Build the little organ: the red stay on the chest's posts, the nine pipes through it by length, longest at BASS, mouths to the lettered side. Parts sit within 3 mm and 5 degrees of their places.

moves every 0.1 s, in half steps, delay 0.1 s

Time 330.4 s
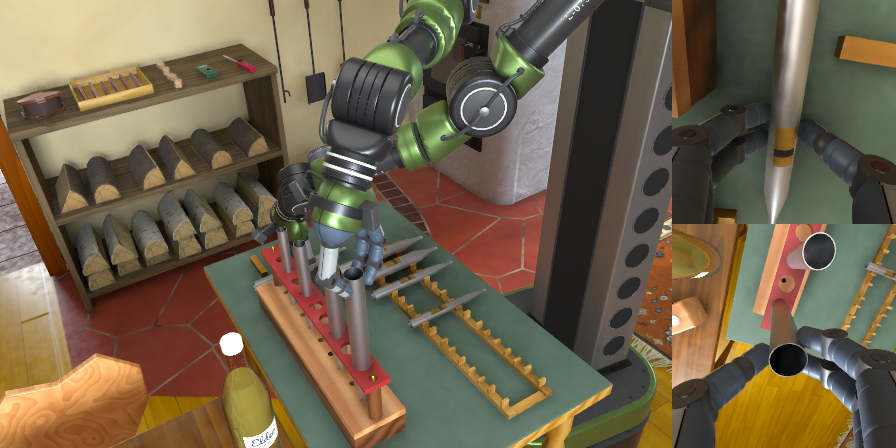C534 R493620393502600506562494578017t500483645i512518647m488517646e536553483 L462687489499600500448500585019t500519646i512482647m488482647e548591467

Rt500504499i500496499m500497499 L503486503t500486494i500510496m500509497
Rt500499500i500501500m500501500 L503472501t500482492i500514495m500513495
Rt500498500i500502500m500502500 L503460501502504504500m500513495
Rt500497500i500503500m500503500 L504450498503508507500i500515495
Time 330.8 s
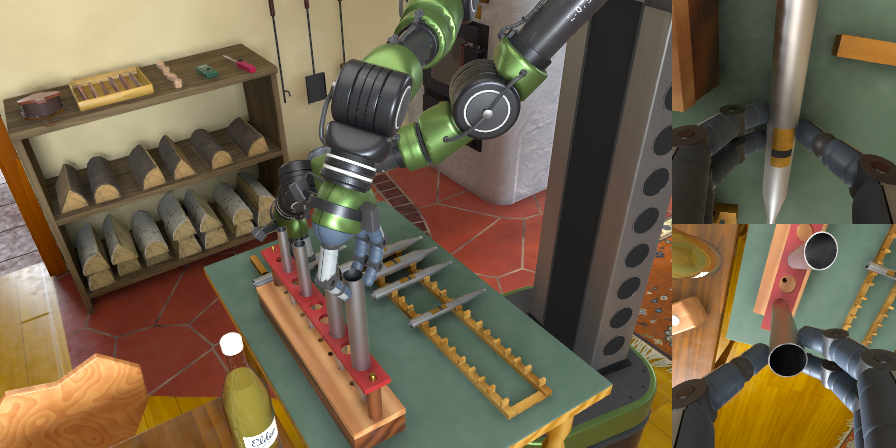C534 R493620393502600506562494578020t500481645i512519647m488518646e536553483 L462685489499600500448499585017t500516645i512482647m488482646e549592466

Rt500496500i500504500m500504500 L507438497507516516500t500485494
Rt500493500i500507500m500508500 L512426492511522524500
R503488503i500505500m500505501 L522412486515528533500
R503476503 L530398475516530541500
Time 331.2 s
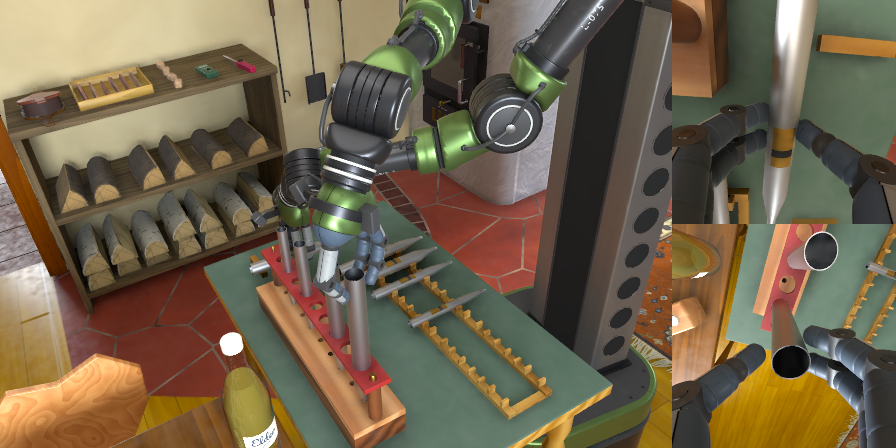C534 R493620393502600506562494578031t500476645i512524647m488523646e536553483 L463676488491599505456492589017t500516645i512482647m488482646e558598465

R503462503t500499500 L542390461515530552500
R502452505i500499500 L550386446512528560500
R502454505500504500500t500505499i500495499m500496499 L561394431508524567500
R502458508502510499500t500502500i500497500m500498500 L565404420504520571500
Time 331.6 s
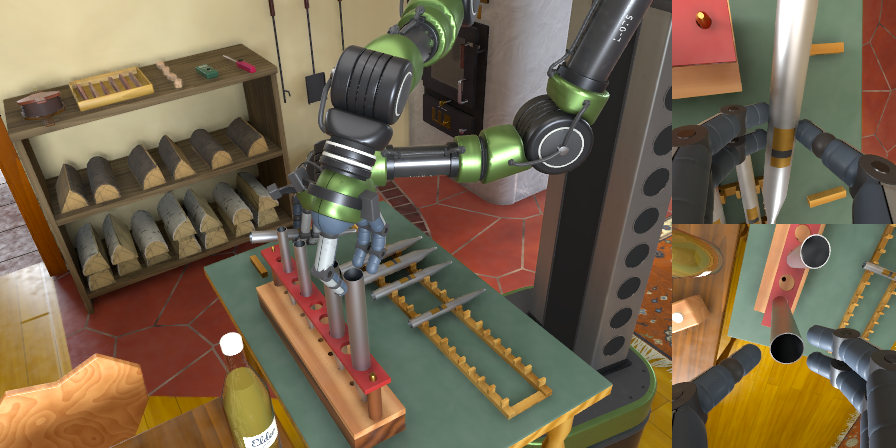C534 R493616393502600506562494578035t500473645i512526647m488525647e536554484 L467661484470594514472477593017t500516645i512482647m488482646e575607460

R500464515504520498500t500506499i500495499m500494499 L567424410499514571500
R500466524504528498500t500500501i500499500m500500501 L565442407497508570500
R501472541505538498500i500501500m500501500 L562460404493504567500
R502478558504544500500 L556472406490500564500
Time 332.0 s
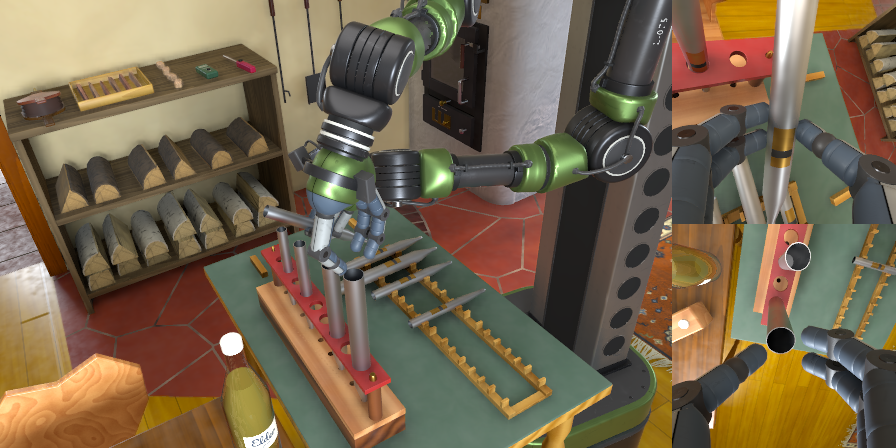C534 R493609395504600507570492571027t500477645i512522646m488522647e536555484 L478647469436574520493468595017t500516645i512482647m488482646e597611459

R504486575504552500500t500499500i500501500 L553484408486498561500
R504494591503556501500 L551490409483496558500
R505500599502558499500 L550496411481494555500
R504504601500558500500 L548500412478492554500
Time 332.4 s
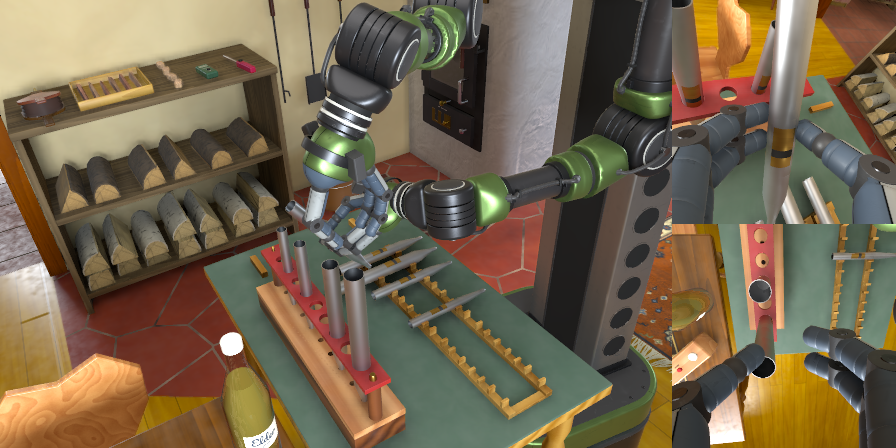C534 R494607406506600507586491550030t500476646i512523647m488523647e538564489 L485644454415551515502474597017t500516645i512482647m488482646e610612462

R505506597498556501500 L547500415478490554500
R503506589498554501500 L545500416477488555500
R502504576498548501500 L542496419476488553500
R502500563498542501500 L538490425475488551500
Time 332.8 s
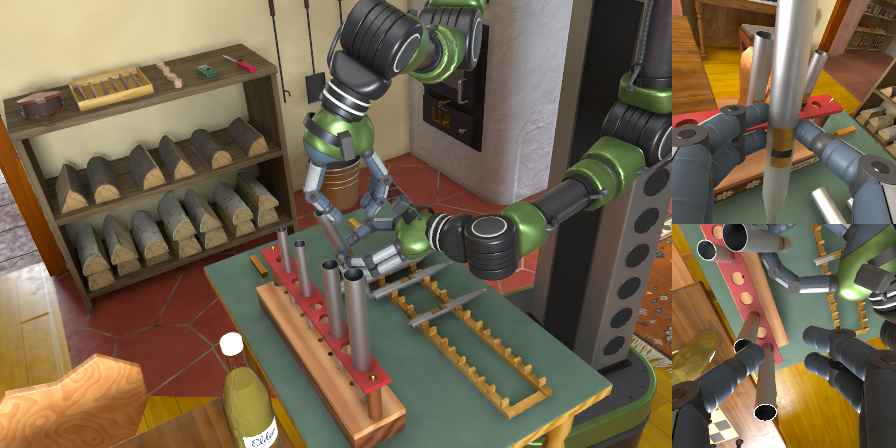C534 R494608420508600504597492522030t500476646i512523647m488523647e540577497 L492643440404526507503486599017t500516645i512482647m488482646e615611466

R503498549498534501500 L532486439476488544500
R502498539498526501500 L525484453479490536500
R503496525498518501500 L518488472
L509492487492496512500
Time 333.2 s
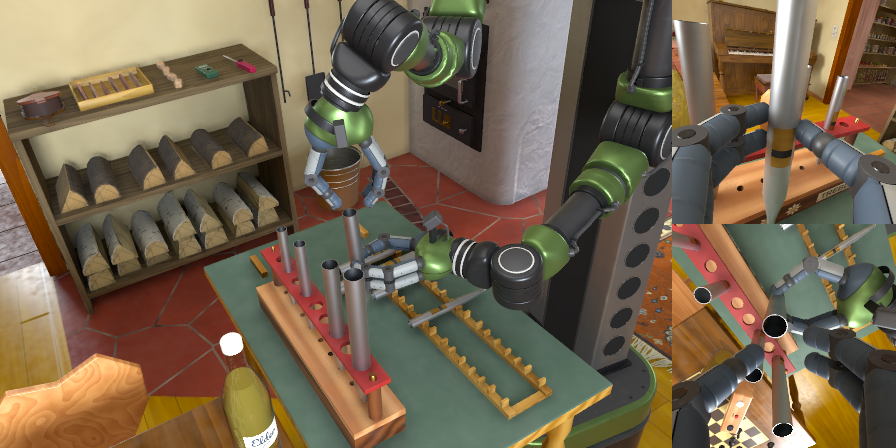C534 R494608428508600501600492504030t500476646i512523647m488523647e541582501 L497641430400503499499498600017t500516645i512482647m488482646e614611467

hold
hold
R501498502 L501498502
hold
R501500502
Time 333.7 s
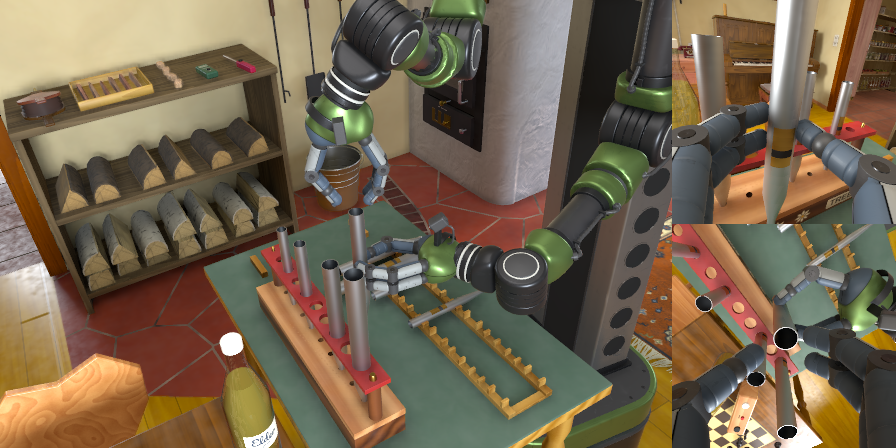C534 R494608429507600500600493501030t500476646i512523647m488523647e541583502 L497641429400500498498500600017t500516645i512482647m488482646e614611467

R503512501 Lt500486495i500515494m500514495
R503526503500504500500 L500498504503500501500
R503538503
R503542503500506500500
R502538504498506501500
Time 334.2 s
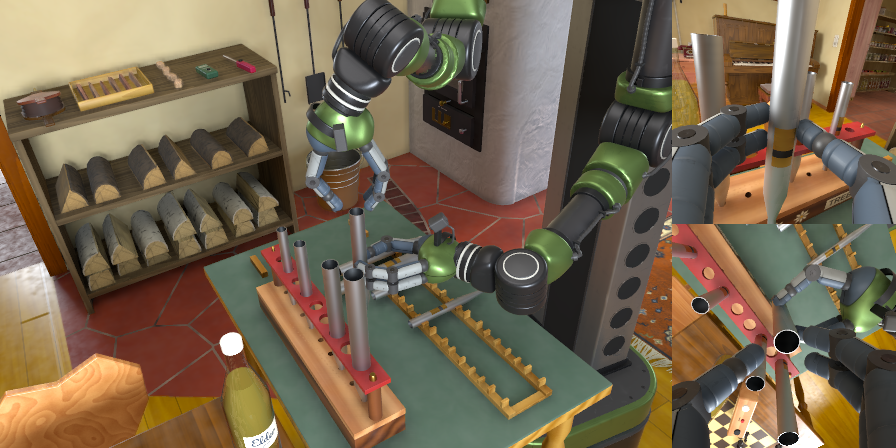C534 R495611429508600500600492500030t500476646i512523647m488523647e542583503 L497641429400499498498499600017t500517645i512483646m488482646e614611467

R502532504
R501522502
R501514502500502500500t500505500i500496500m500496500
Ri500495500m500495500 L499498503
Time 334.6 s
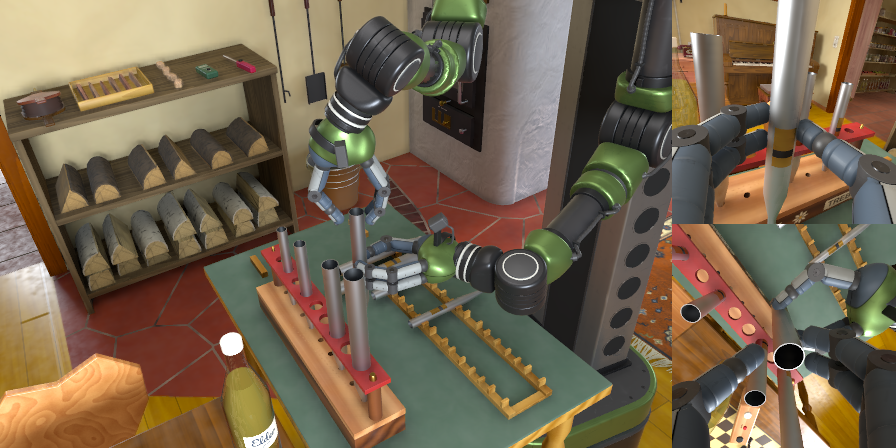C534 R495617429507600500600493498030t500476646i512523647m488523647e542585504 L497641429400499498498499600017t500517645i512483646m488482646e614611467

R497500503t500505500i500495500m500495500 L496496502
R496496502t500505500i500495500m500495500
R495494502t500505500i500495500m500495500 L496496502
R495494502t500505500i500495500m500495500 L496496502
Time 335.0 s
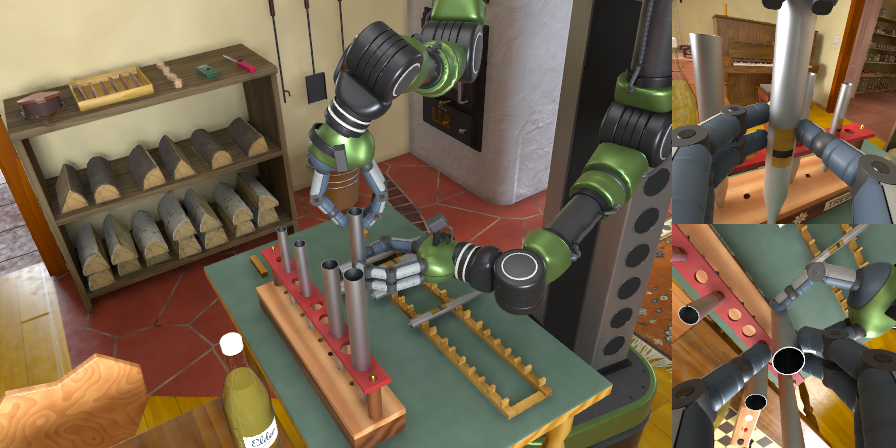C534 R494618428507600500600493497020t500481646i512518647m488519647e542585504 L497641429400499498498499600017t500517645i512483646m488482646e614612466

R495494502t500500499i500500499m500495500 L495496502t500489495i500511496m500510496
R495496502t500505498i500496499m500497499 L495494502t500496499i500504499m500503499
R495496502t500512495i500492497m500493497 L495494502t500501500i500499500m500499500
R495496502t500514494i500490496m500492496 Lt500502500i500498500m500498500
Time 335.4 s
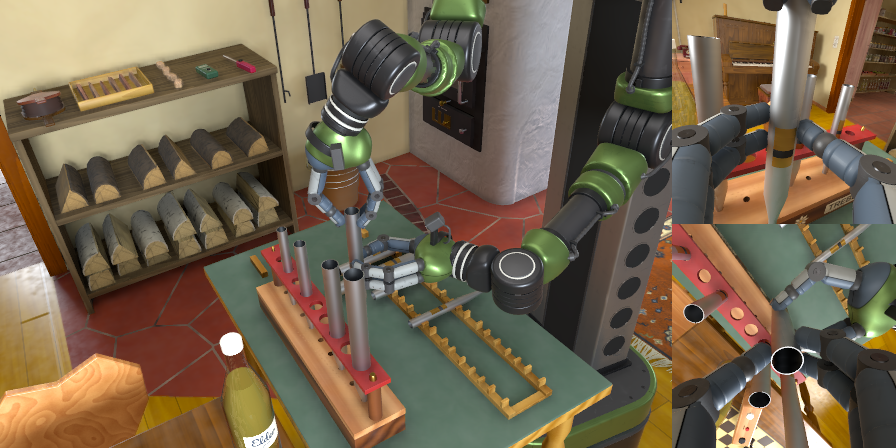C534 R493617428507600500600493497016t500483646i512517647m488515647e542584503 L496640429400499498498499600018t500517645i512483646m488482646e613612466

R495494502t500513495 L496496502t500503500i500497500m500497500
Ri500490497m500491497 L495496502t500504500i500496500m500496500
R495494502t500511496i500490497m500491497 L497496503t500503500
R493492503 L511496504t500503500i500498500m500499500
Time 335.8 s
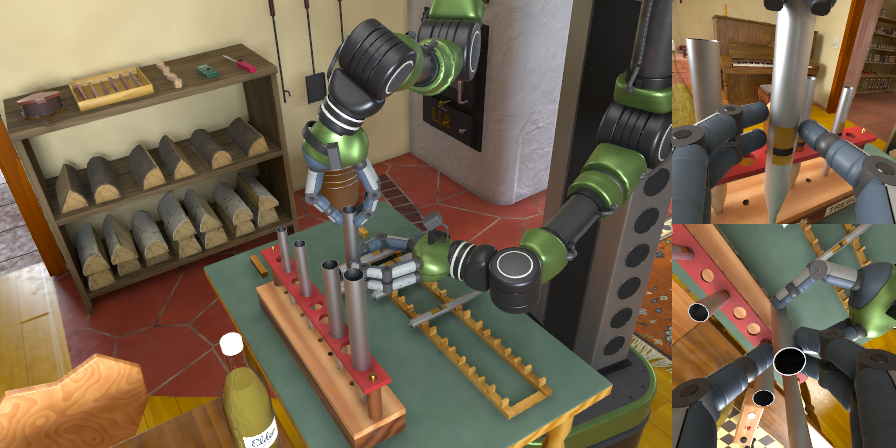C534 R492617428507600500600493497013t500485645i512516646m488515646e541584503 L495640429400499498498499600024t500521645i512479647m488479646e613612466

R486490502 L526498504
R486488502500496500500 L535498504504502494500m500500501
R486486502499490498500 L537498503506506484500t500501500
R486482504499484498500t500513495i500488496m500490496 L539498504510510474500
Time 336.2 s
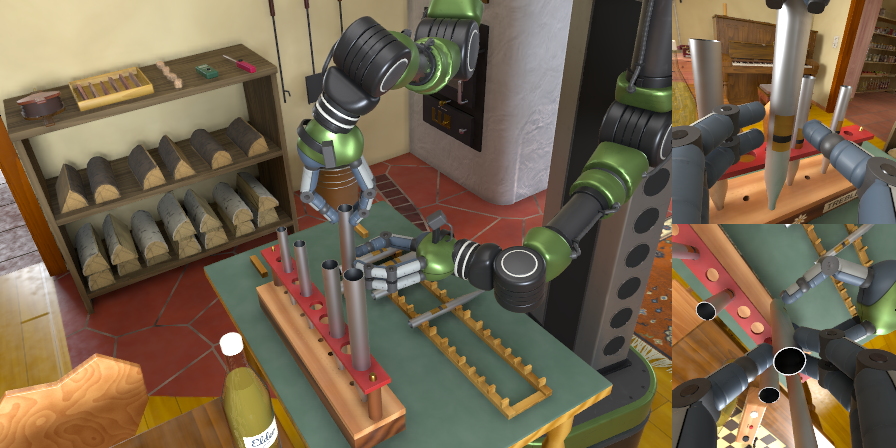C534 R491616428508600500600492497013t500485645i512516647m488515646e540583503 L497639429400499498498498600029t500523645i512477647m488478646e614611467

R486474504499478498500t500514494i500487495m500488495 L545502508513514461500t500497500i500503500m500503500
R488462499500474500500t500516493i500486495m500487495 L553506515516516449500t500495499i500504499m500505499
R494450492500468500500 L559512519518516439500t500497500i500503500m500503499
R495444478500468500500 L563520526519512430500t500495498i500504499m500506498
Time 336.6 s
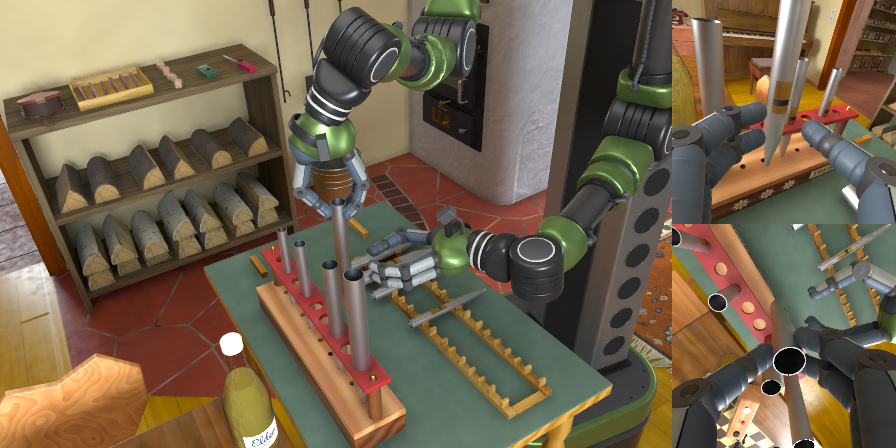C534 R488613428508600501599491507013t500485645i512516647m488515646e538582503 L504640430402517505504492600025t500522645i512479647m488479647e616611470

R494444468498470501500 L565526532517508426500t500500501i500500501m500499500
R488454464498478501500 L563532537514504425500m500499500
R481470467498484501500 L560538541512500424500t500502501i500499500m500498501
R472482473 L556544545509494423500
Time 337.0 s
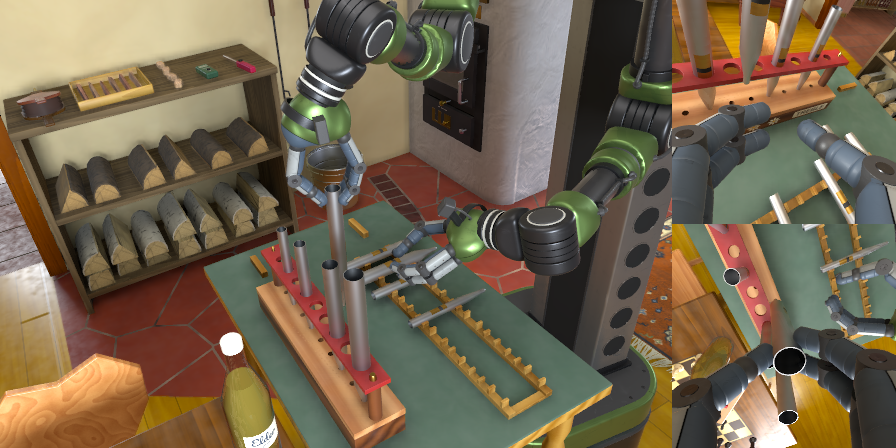C534 R487605424508600502597492523013t500485645i512516647m488515646e536578499 L514645434415551514504481598021t500520645i512481647m488481646e618610473

R466492478 L552548547507490424500
R468496484 L548552546505484423500
R473498488 L544556544501480425500
R483498492 L539558542498474428500
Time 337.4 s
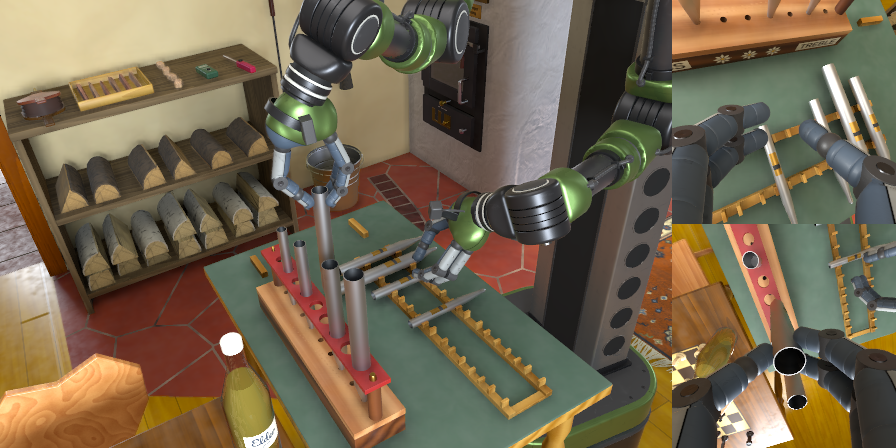C534 R482603420508600502596492527013t500485645i512516647m488515646e533572496 L523653441442580514491477597023t500520645i512481646m488480647e622610473

L533562538497470431500
L526560532495468436500
L518558525493468442500
L510550517491470451500
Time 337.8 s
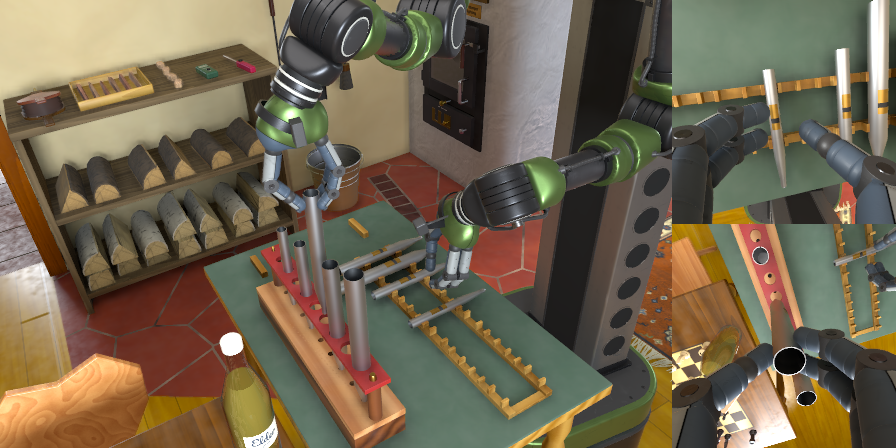C534 R480603418508600502596492527013t500485645i512516647m488515646e532570495 L528662446471595508473484595023t500520645i512481646m488480647e623610470

L505542511492474462500
L503538507494482477500
L502534505496490486500
L503524503
